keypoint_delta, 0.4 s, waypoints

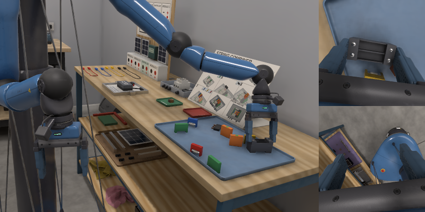R -210 418 674, 9 99 -8, -99 8 -11, 94. L 389 422 972, 4 94 -34, -99 0 -11, 77. Base. Camera 472, 2 32 95, 100 -8 0

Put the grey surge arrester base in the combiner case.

R500500500 L499488501514501501491499498 B500500500
